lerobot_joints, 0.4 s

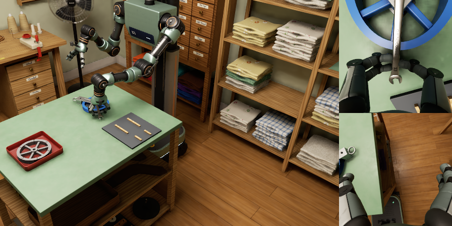R joints 3 17 136 15 -103 110, 480 -272 137, 56 0 -83, -11 -99 -8, 126, tips 0 -95 132, 12 94 133, -12 94 134. L joints 45 -4 55 7 -100 -23, 631 161 16, -2 -17 -99, -89 45 -6, 9, tips 0 14 128, 12 -12 130, -12 -13 130. Torso joints 660. Base. Camera 1544 1473 1087, -63 -54 -56, -67 74 4
{"right_j1.pos": 2.9, "right_j2.pos": 17.1, "right_j3.pos": 135.7, "right_j4.pos": 15.1, "right_j5.pos": -102.9, "right_j6.pos": 110.2, "right_grip.pos": 100, "right_thumb_x.pos": 0.0, "right_thumb_y.pos": -95.3, "right_thumb_z.pos": 131.9, "right_index_x.pos": 11.5, "right_index_y.pos": 94.4, "right_index_z.pos": 133.4, "right_middle_x.pos": -11.5, "right_middle_y.pos": 94.1, "right_middle_z.pos": 133.5, "left_j1.pos": 44.8, "left_j2.pos": -4.0, "left_j3.pos": 55.1, "left_j4.pos": 7.0, "left_j5.pos": -100.3, "left_j6.pos": -23.2, "left_grip.pos": 7, "left_thumb_x.pos": 0.0, "left_thumb_y.pos": 13.6, "left_thumb_z.pos": 128.3, "left_index_x.pos": 11.5, "left_index_y.pos": -12.1, "left_index_z.pos": 130.0, "left_middle_x.pos": -11.5, "left_middle_y.pos": -12.5, "left_middle_z.pos": 129.8, "t1.pos": 659.7, "forward.pos": 0.0, "left.pos": 0.0, "turn_left.pos": 0.0}

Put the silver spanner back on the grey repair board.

{"right_j1.pos": 2.8, "right_j2.pos": 17.2, "right_j3.pos": 135.7, "right_j4.pos": 15.2, "right_j5.pos": -102.9, "right_j6.pos": 110.3, "right_grip.pos": 100, "right_thumb_x.pos": 0.0, "right_thumb_y.pos": -95.3, "right_thumb_z.pos": 132.0, "right_index_x.pos": 11.5, "right_index_y.pos": 95.1, "right_index_z.pos": 133.4, "right_middle_x.pos": -11.5, "right_middle_y.pos": 94.2, "right_middle_z.pos": 133.5, "left_j1.pos": 44.8, "left_j2.pos": -4.0, "left_j3.pos": 55.7, "left_j4.pos": 7.0, "left_j5.pos": -100.8, "left_j6.pos": -23.2, "left_grip.pos": 0, "left_thumb_x.pos": 0.0, "left_thumb_y.pos": 1.5, "left_thumb_z.pos": 120.8, "left_index_x.pos": 11.5, "left_index_y.pos": -1.4, "left_index_z.pos": 124.4, "left_middle_x.pos": -11.5, "left_middle_y.pos": -1.9, "left_middle_z.pos": 124.1, "t1.pos": 659.7, "forward.pos": 0.0, "left.pos": -0.1, "turn_left.pos": 0.0}
